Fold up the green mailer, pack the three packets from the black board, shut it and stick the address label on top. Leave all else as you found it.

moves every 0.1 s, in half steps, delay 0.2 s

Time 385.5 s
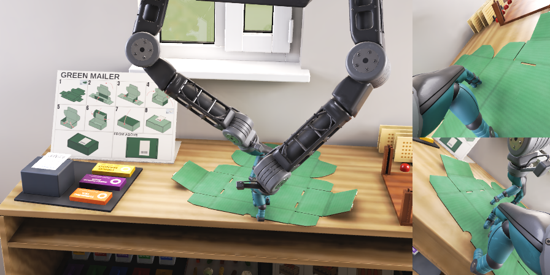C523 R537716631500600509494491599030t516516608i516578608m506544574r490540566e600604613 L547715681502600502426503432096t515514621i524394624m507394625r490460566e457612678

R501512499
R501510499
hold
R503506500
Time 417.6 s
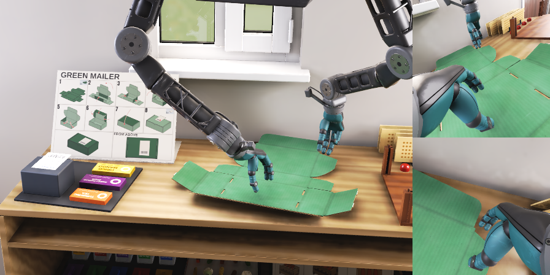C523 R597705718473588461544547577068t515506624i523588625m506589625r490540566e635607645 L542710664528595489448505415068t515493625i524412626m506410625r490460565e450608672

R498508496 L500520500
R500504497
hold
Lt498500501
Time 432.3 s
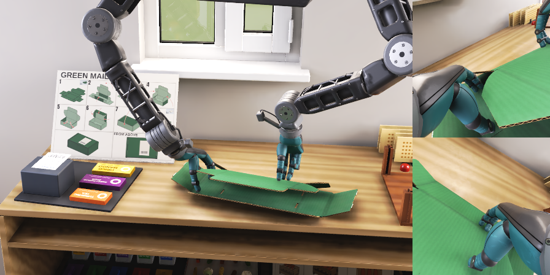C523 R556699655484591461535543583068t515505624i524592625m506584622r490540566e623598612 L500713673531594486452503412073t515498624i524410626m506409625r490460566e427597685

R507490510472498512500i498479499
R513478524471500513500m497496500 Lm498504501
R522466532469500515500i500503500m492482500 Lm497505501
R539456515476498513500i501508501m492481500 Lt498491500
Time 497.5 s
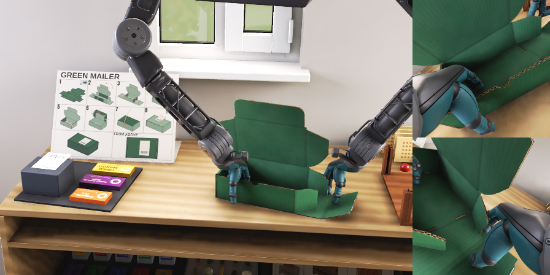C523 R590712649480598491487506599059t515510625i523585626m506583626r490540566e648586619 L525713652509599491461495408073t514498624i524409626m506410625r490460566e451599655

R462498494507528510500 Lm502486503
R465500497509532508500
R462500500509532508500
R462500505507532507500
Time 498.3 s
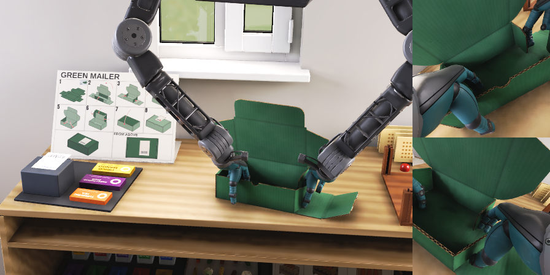C523 R571711646470595511524496597057t514510624i524582626m506583626r490540566e632594612 L525713652509599491461495408073t514498624i524409626m506410624r490460566e451599655

R497500506500502500500t503500500
Lm502487503
Rt504500500i500502500
hold
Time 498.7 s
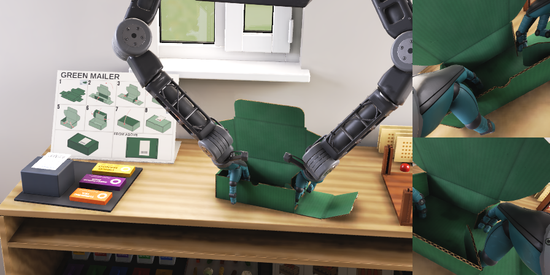C523 R566711647470594515534496594056t513511624i524581625m506583626r490540566e626596611 L525713652509599491461495408073t514498624i524409626m506410625r490460566e451599655

R497500509t504487500i500514500m500511499
R488502516500502500500t504478499i500524499m500518499
R479500522501504501500t505475498i500524498
R478500523501504501500t505479496i500517497m500509500
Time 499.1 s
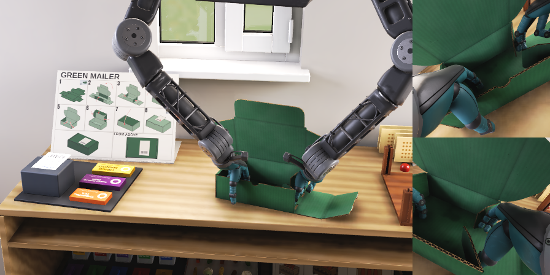C523 R565711648470594515534496594066t514507625i523588625m506588625r490540566e626596611 L525713652509599492461495408073t514498624i524409626m506410624r490460566e451599655

R479500525501504501500i501509497
R478500520501504501500i501504499
R482500513t502495498i501501500
R492500506t503496499i501498501
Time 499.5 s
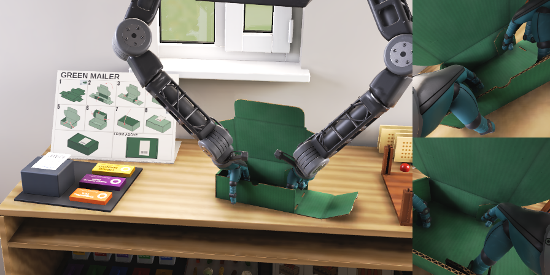C523 R560711653470594517537495593096t516488623i523609623m506601625r490540566e623598612 L525713653509599492461495408073t514498624i524409626m506410625r490460566e451599655

Rt502497499i501498501
R501500501t503498499i501497501
Rt503499499i500496501
Rt501504501i500498500m500499500
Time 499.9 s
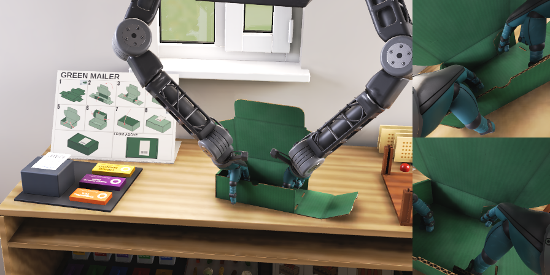C523 R558711655470594517538495593096t516488623i524607624m506601625r490540566e621599612 L525713653509599491461495408073t514498624i524409626m506410625r490460566e451599655

R503476500t498515504i499494502m500494500r500500498
R507434498t498523505i499491503m500491501r500500497
R520410488t498515502i499494502m500495500
R529408472t500503500i500499500m501500500r500500497
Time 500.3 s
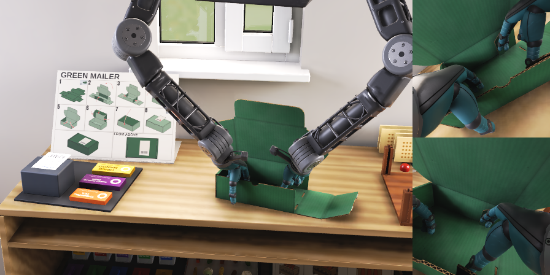C523 R558707655470594517538495593087t516497626i524602626m506597625r490540565e622598611 L525713653509599491461495408073t514498624i524409626m507410625r490460566e451599655

R547426465500496500500t500493499i500503499m500504500r500500497 Lm501487503
R574452463500494500500t500483497i500506498m500508500r500500503
R586474488t500487498
R576488528
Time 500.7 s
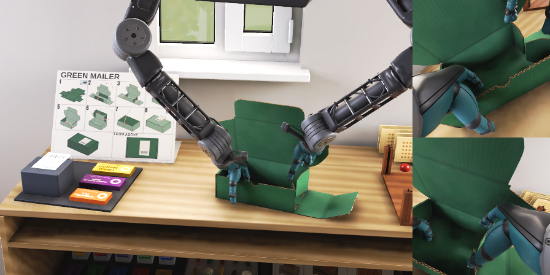C523 R566690648469594516536496593077t515503627i523595627m506596626r490540561e635585605 L525713652509599491461495408073t514498624i524409626m506410624r490460566e451599655

R555496544m500502499
R530500526501500499500m500502499
R510502484
R501504441m500504499
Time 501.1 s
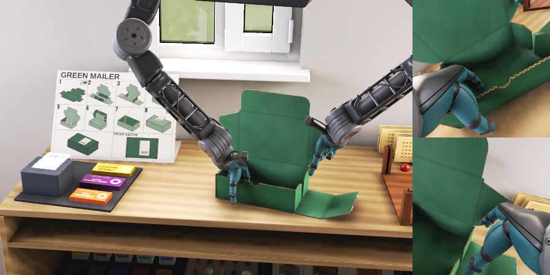C523 R580687652469594516535496594090t515493624i523597627m506599626r490540566e647578609 L525713652509599491461495408073t514498624i524409626m506410625r490460566e451599655

R498502432
R499500463m500501500
R503500494m500499501
hold
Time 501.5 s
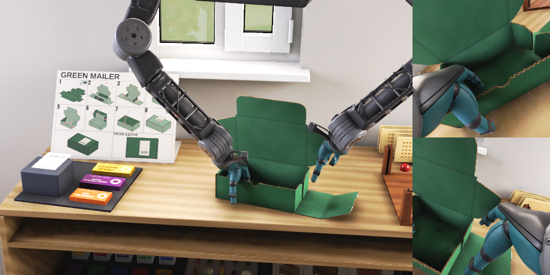C523 R580688642470594516535495594092t515492624i523597627m506602625r490540566e646577607 L525713652509599491461495408073t514498624i524409626m506409624r490460566e451599655

hold
R462486514
R426474532
R423474551 Lm502487503
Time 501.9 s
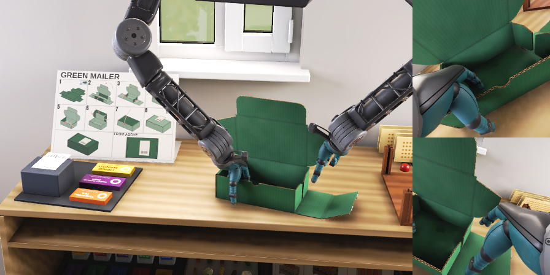C523 R579687642470594516535495594092t515493624i523597627m506601626r490540566e646577607 L525713652509599491461495408073t514498624i524409626m506410624r490460566e451599655

R448478566
R480486570 Lm502488503
R509494563
R515498539500498500500m500500499
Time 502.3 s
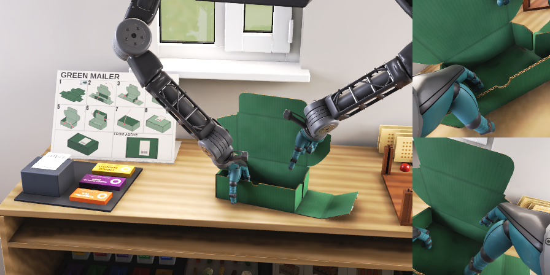C523 R564682653470594516535495593091t515493624i523597627m506601626r490540566e639581605 L525713652509599491461495408073t514498624i524409626m506410624r490460566e451599655

R512500511m500502499
R514504474m500503499
R520512447m500504499 Lm501488503
R524514434
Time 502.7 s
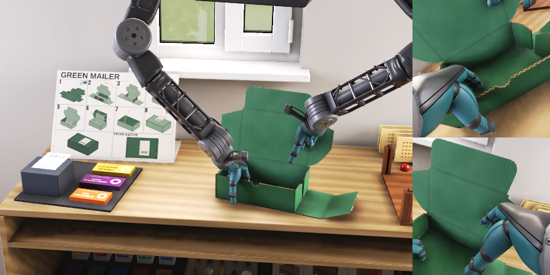C523 R566682660470594516534495594090t515493624i523597627m506599625r490540566e640582606 L525713652509599491461495408073t514498624i524409626m507410624r490460566e451599655

R523512439m500501500
R515508461m500499501
hold
Lm501489504
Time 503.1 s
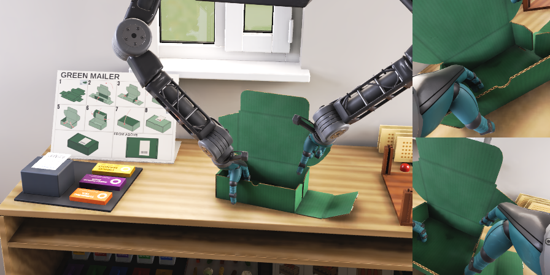C523 R570684646470594516534495594092t515493624i523597627m506602625r490540566e642579605 L525713652509599491461495408073t514498624i524409626m506410624r490460566e451599655

R501500501
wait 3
R503500503 Lm502487503
hold
hold
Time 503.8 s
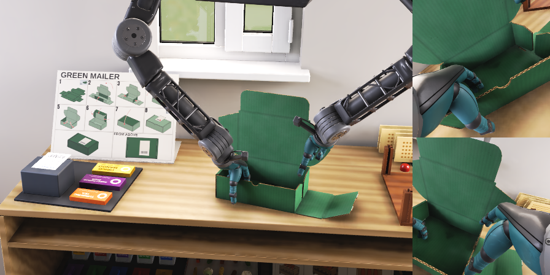C523 R570685646470594516534495594092t515493624i523597627m506601626r490540566e642579605 L525713653509599492461496408073t514498624i524409626m506411625r490460566e451599655

hold
R526508484503488494500t500511500i501495499m500489500
R550514465505474486500 Lm501487503
R563516457507468481500t500510499m500489499 Lm501487503
R557516460507468484500t500509500i500494499m500488500
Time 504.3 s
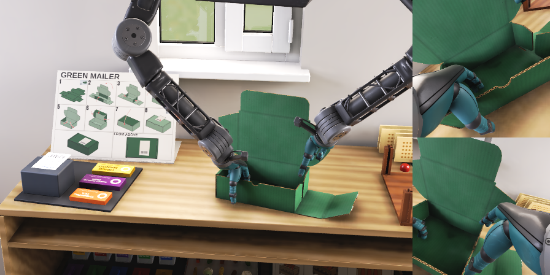C523 R571685646470594516533495594091t515493625i523597627m506601626r490540566e643578606 L525713653509599492461496408073t514498624i524409626m507410625r490460566e451599655

R550516465508468486500t500511500i500491499m500488500 Lm501486503
R543516472508468486500t500512500i500491499m500488500
R536514479508470488500t500510500i500490500m500488500
R532512484510470490500t500509500i500488500m500495500
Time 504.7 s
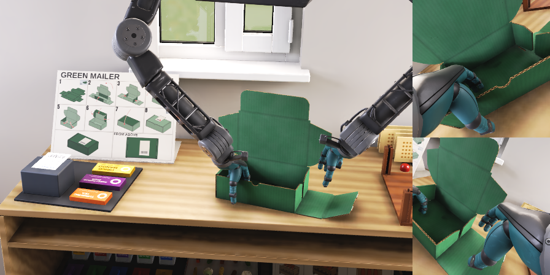C523 R584689636479597515506486599062t515509625i524587626m506583625r490540566e649575609 L525713653509599492461496408073t514498624i524409626m506410625r490460566e451599655

R529512487511468488500t500508500i500488500m500495500
R529512489511468488500t500503499i500498499m500497499
R531512494512468490500t501516496i499494498m500489497r500500498 Lm502486502
R532514498514470491500t500504499i500497500m500498499r501500500
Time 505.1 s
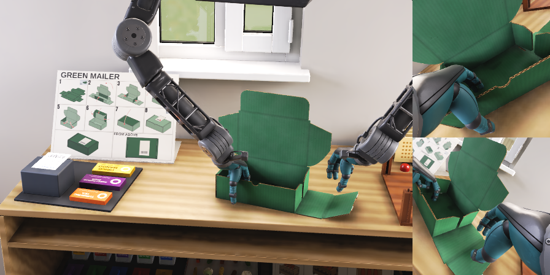C523 R591692632484597518481479596038t515520625i524573625m506573625r490540566e651574611 L525713652509599492461496408073t514498624i524409626m506410625r490460566e451599655

R533514501515470490500t501515496i499490499m500494498r500500498
R533514503518470490500t499498501i500502501m500502501r500500501
R533516506518472490500t499494502i500502501m500503502
R528520508517474491500t499490503 Lm502487503
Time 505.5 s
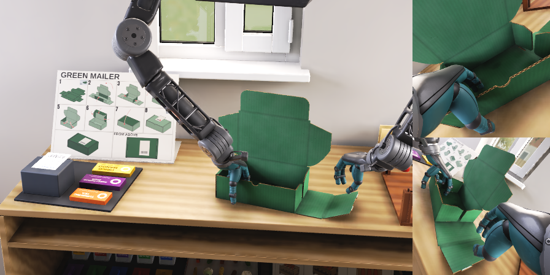C523 R598695631486596525458472586022t516530623i523568625m506567624r490540565e653575614 L525713652509599491461495408074t514498624i524409626m506409624r490460566e451599655

R523530508513480493500r500500501
R519538507507488496500m500501500
R509544505504494498500 Lm502487503
R503546506
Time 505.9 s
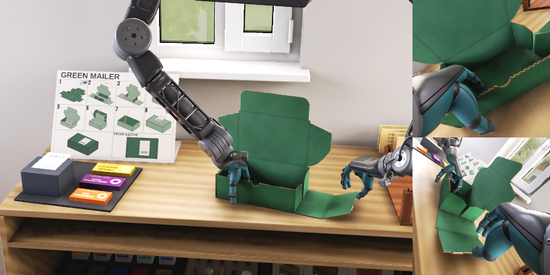C523 R603699632487593533441465573030t515525624i523570626m506570625r490540566e652580617 L525713652509599491461495408073t514498624i524409626m506409624r490460566e451599655

R499530504
Lm501488503
hold
hold
